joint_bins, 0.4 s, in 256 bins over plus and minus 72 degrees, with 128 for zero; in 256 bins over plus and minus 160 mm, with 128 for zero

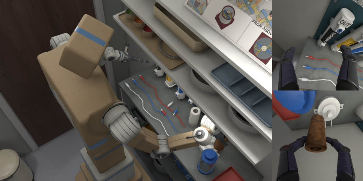R joints 24 5 27 92 -45 -89 -59, 493 -409 200, 43 -9 -90, 23 97 1, 49, tips 0 -37 146, 0 29 146. L joints -8 7 8 112 -22 -50 134, 461 300 187, 79 -7 -61, 20 -91 37, 126, tips 0 75 146, 0 -74 147. Torso joints 730. Base. Camera -215 -782 1556, 31 52 -80, 83 -56 -4

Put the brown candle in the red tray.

128 141 138 116 130 137 126 69 128 128 128 128 128 128 128 128 128 128 128 128 128 255 128 128 128 128 128 128 128 128 128 128
